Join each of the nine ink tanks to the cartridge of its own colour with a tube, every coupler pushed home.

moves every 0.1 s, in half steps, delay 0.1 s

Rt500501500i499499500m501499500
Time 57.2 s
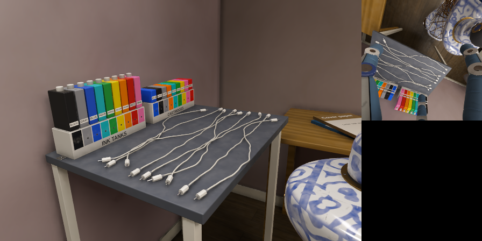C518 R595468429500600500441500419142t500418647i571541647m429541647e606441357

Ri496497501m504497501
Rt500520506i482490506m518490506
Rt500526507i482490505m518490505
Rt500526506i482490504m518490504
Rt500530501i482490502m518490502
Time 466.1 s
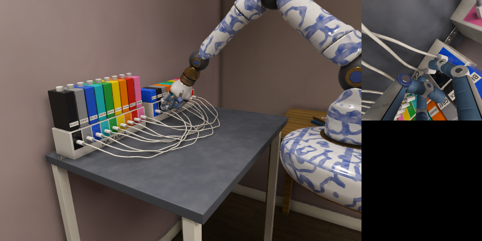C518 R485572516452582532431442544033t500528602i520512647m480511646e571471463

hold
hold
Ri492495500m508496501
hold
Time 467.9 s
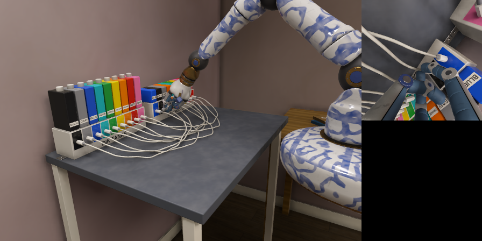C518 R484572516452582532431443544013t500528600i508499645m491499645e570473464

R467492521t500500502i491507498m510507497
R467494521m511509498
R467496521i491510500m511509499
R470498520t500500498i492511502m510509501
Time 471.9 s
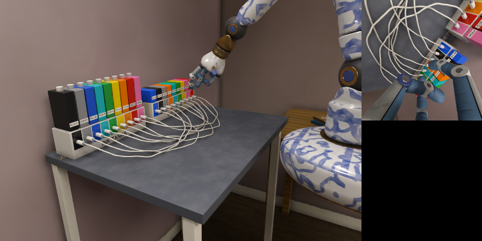C518 R518543494452581532432442544033t500528602i520512646m480512646e603445437

R561460462
R558466463
R565462458e486496356
R567454454
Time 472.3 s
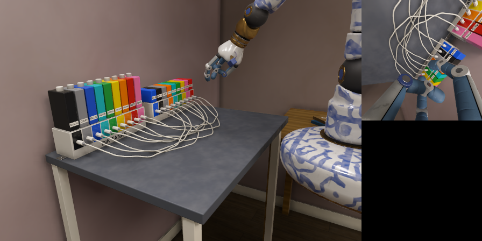C518 R530536487453582532431443544033t500528603i520512646m480512646e607442420

R563450457
R551462465
R525480480
R509494495
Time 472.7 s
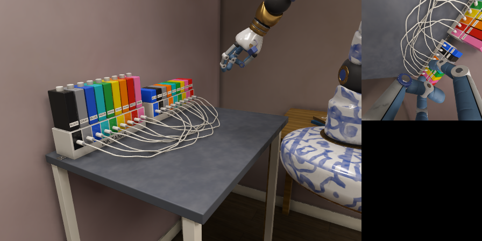C518 R542527478452582532431442544033t500528603i520512646m480512646e607445392

hold
R500500500
Rt500494514i510506500m490506500
Rt500485526i515509503m484509503
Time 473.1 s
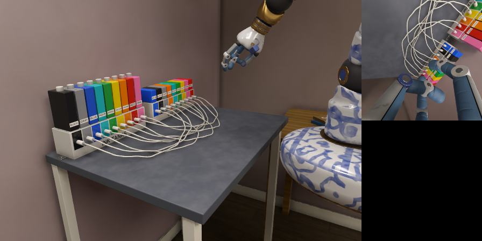C518 R542527478452582532431443544035t500527606i521513646m478513646e607445392

Rt500483525i517510503m483510503
Rt500484516i517510502m483510502
Rt500479516i518510500m483510500
Rt500476516i518510499m482510499
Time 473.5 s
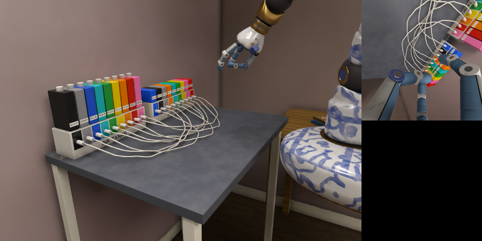C518 R542527478452582531431443544054t500505635i543525650m457525649e607445392

Rt500473515i515508499m485508499
Rt500471511i511506499m489506499
Rt500471507i508505499m492505499
Rt500472503i507504499m493504499
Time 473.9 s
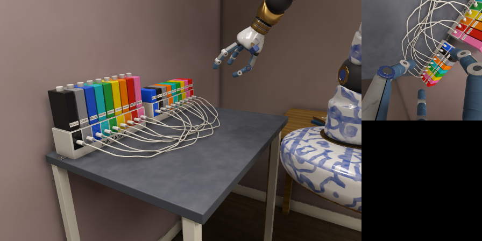C518 R542527478452582531431443544096t500468652i559534648m441534648e607445392

Rt500474500i506504499m494504499
Rt500474498i506503500m495503500
Rt500475496i505503500m495503500
Rt500480496i505503499m495503499
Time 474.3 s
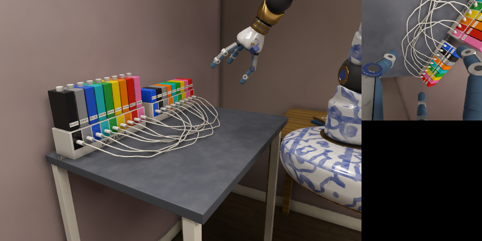C518 R542527478452582531431443544131t500434651i567539648m433539648e607445392

Rt500486497i504502499m496502499
Rt500490497
hold
hold
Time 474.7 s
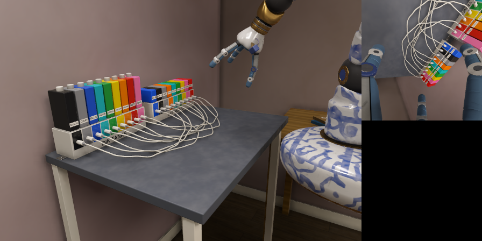C518 R542527478452582531431443544142t500419647i571541647m429541647e607445392

hold
hold
hold
hold
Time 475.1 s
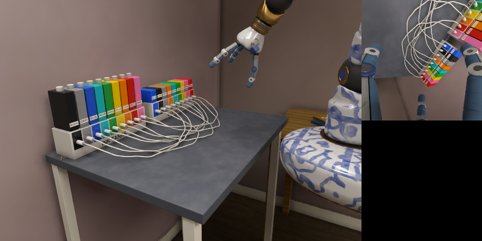C518 R542527478452582531431443544142t500417646i571541647m429541647e607445392

hold
hold
hold
hold
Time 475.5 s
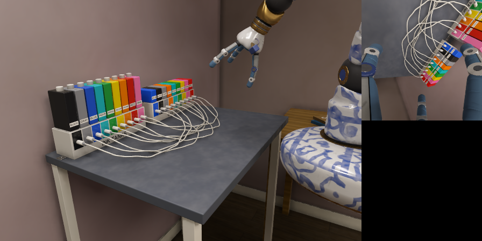C518 R542527478452582531431443544142t500417646i571541647m429541647e607445392

done
